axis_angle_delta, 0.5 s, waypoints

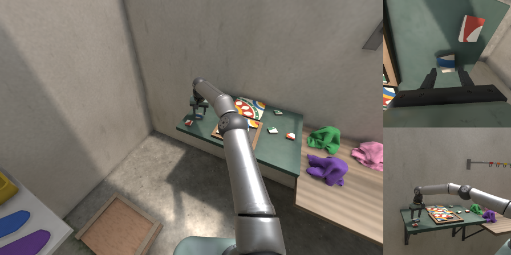R 798 144 40, 21 -2 -98, 11 99 0, 53. Camera 14 154 665, 72 4 -70, 5 -100 0

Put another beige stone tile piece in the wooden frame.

position: 0.0 0.0 -1.4; rotation: -0.33 0.11 -0.94 0.1; gripper: 3.5
